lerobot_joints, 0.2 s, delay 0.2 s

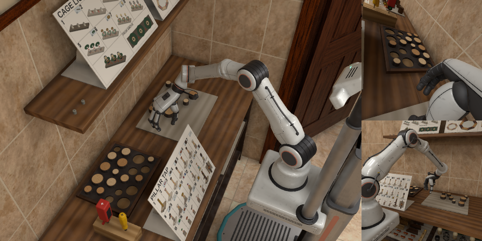R joints 19 44 83 32 65 -117, 706 -65 92, -5 9 -99, 62 79 5, 61, tips 21 25 177, 34 108 178, 9 108 178, -14 57 93, -31 55 85. Torso joints 536. Base. Camera 87 1050 1523, 29 -61 -74, -90 -44 1
{"j1.pos": 19.4, "j2.pos": 43.5, "j3.pos": 82.8, "j4.pos": 31.7, "j5.pos": 65.4, "j6.pos": -117.2, "grip.pos": 45, "thumb_x.pos": 21.0, "thumb_y.pos": 25.1, "thumb_z.pos": 176.6, "index_x.pos": 33.9, "index_y.pos": 107.7, "index_z.pos": 178.0, "middle_x.pos": 8.7, "middle_y.pos": 107.8, "middle_z.pos": 178.0, "ring_x.pos": -14.0, "ring_y.pos": 57.4, "ring_z.pos": 93.2, "little_x.pos": -30.6, "little_y.pos": 55.1, "little_z.pos": 84.7, "t1.pos": 535.8, "forward.pos": 0.0, "left.pos": 0.0, "turn_left.pos": 0.0}

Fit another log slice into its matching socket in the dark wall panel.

{"j1.pos": 27.7, "j2.pos": 44.4, "j3.pos": 81.4, "j4.pos": 33.4, "j5.pos": 61.8, "j6.pos": -110.0, "grip.pos": 45, "thumb_x.pos": 21.2, "thumb_y.pos": 25.5, "thumb_z.pos": 176.6, "index_x.pos": 33.9, "index_y.pos": 107.8, "index_z.pos": 178.0, "middle_x.pos": 8.6, "middle_y.pos": 107.8, "middle_z.pos": 177.9, "ring_x.pos": -14.0, "ring_y.pos": 57.5, "ring_z.pos": 93.0, "little_x.pos": -29.8, "little_y.pos": 55.3, "little_z.pos": 84.1, "t1.pos": 535.8, "forward.pos": 0.1, "left.pos": 0.0, "turn_left.pos": 0.0}
